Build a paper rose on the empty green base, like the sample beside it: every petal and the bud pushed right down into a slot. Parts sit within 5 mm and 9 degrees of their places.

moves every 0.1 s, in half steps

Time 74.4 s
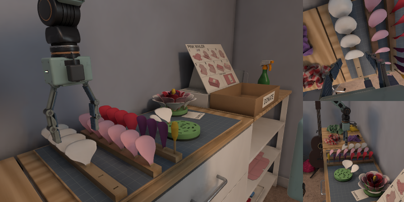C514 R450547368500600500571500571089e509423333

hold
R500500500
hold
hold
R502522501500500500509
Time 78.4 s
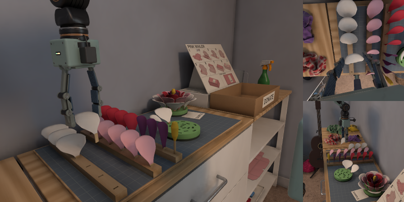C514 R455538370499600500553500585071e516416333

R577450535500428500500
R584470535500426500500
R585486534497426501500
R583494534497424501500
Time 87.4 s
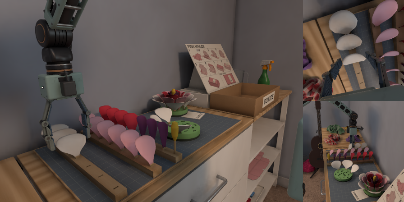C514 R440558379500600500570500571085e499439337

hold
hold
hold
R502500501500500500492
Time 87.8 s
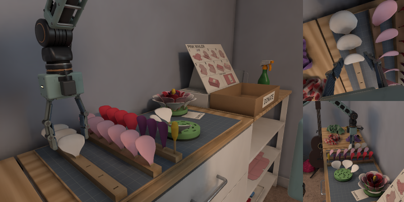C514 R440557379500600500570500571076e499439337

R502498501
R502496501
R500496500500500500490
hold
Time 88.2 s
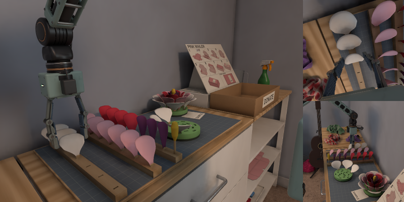C514 R440557379500600500570500571069e500438337

R498500499500500500505
R500500500500500500505
hold
hold
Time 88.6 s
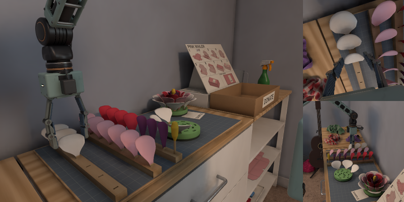C514 R440557379500600500570501571074e499438337

R500502500500500500497
hold
R500502500501500498496
R500502500501500498509
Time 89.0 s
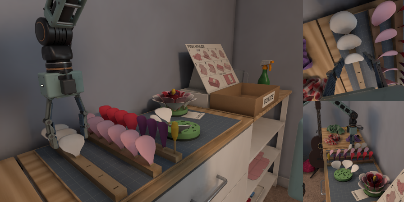C514 R440557379500600500570500571072e499438337

hold
hold
R500500500
R500498500
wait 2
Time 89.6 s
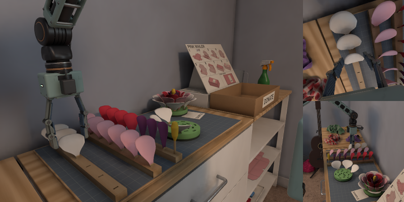C514 R440557379500600500570500571073e499438337

hold
R500498500
hold
hold
hold
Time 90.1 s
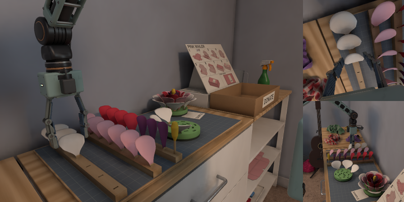C514 R440556379500600500570500571073e499438337

R500480500
R501456498500502500500
R507428500500514500500
R517408504500528500500
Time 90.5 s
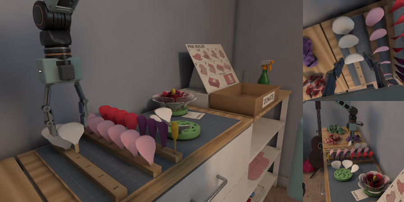C514 R441545379500600500575500566073e502433335

R537406509500546500500e535440472
R561418513500560500500e538438470
R576442518500566500500
R585462519501570498500
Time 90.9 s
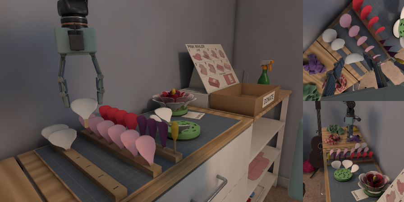C514 R455529383499600500596501526073e510420330

R587480520501574498500
R583490518501572498500
R583496518501574498500
R582500520501576498500
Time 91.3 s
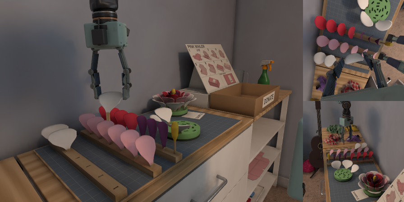C514 R473527387499600501596501471073e518412326

R579500518501576498500
R579500518501576498500
R579500518501576498500
R578500519501574498500
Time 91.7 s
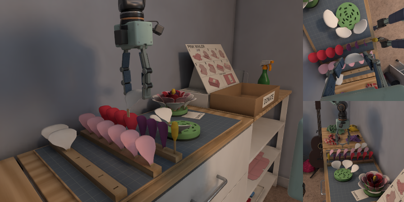C514 R490527391500600502564501424073e521408325

R577500517499574497500e504498493
R582500517499576497500e500498496
R581500519501576498500e503498499
R582500520501576498500
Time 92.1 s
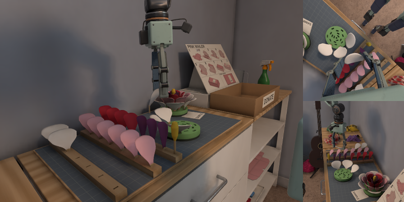C514 R508527395501600501512501401073e523407324

R585502519499574497500
R590504520499574497500
R591510521501570498500
R594520520501568498500
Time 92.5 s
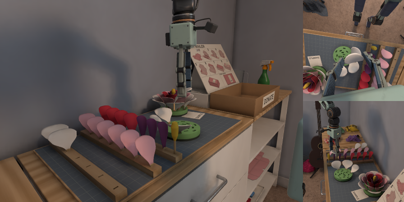C514 R528529399502600500458500409073e523408328

R587540520499564497500
R575560517499556497500
R548570510500534500500
R526568505500516500500
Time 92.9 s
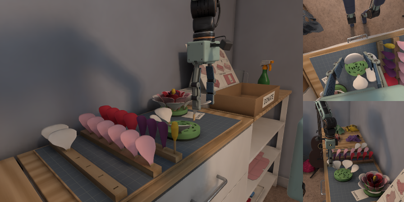C514 R541542403502600498430499428073e521414339

R508548503
R500528500
R498510499
hold
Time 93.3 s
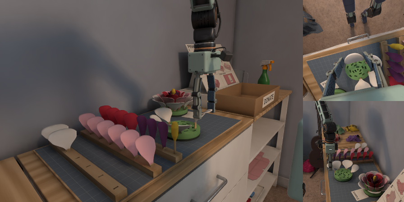C514 R542547403502600498429500429073e519418343

hold
R500500500
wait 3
R498508506
R498514511
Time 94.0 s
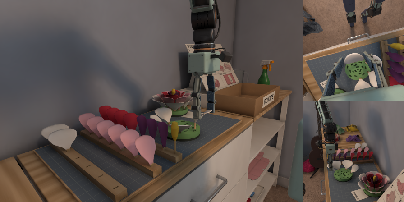C514 R542549403502600498430500429073e519418344

R500514507
R501510503
R500510500
R498510499
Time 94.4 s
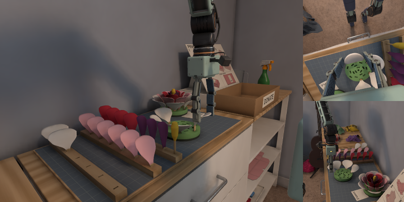C514 R542551404502600498430500429073e518420346

R500510500
R501512498502500501500
R502520497507500504500
R503524495512500508500
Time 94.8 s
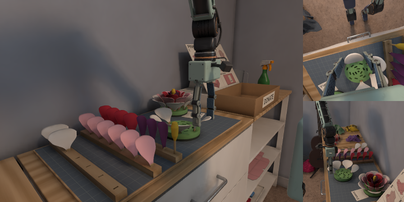C514 R542555403500600501430501429073e519421347

R503516495
hold
hold
hold
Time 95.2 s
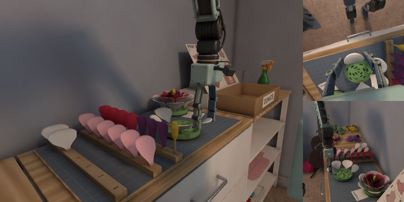C514 R542556403499600503429501429075e521419348

R498502499500500500514
hold
hold
hold
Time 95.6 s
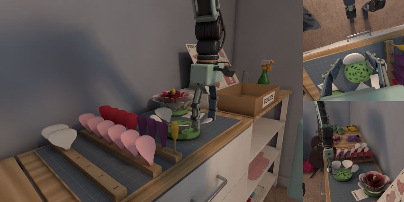C514 R542556403499600504429502429089e521419348

R503498499
R510486492
R511468486500498500500
R490442486500482500500e507466452
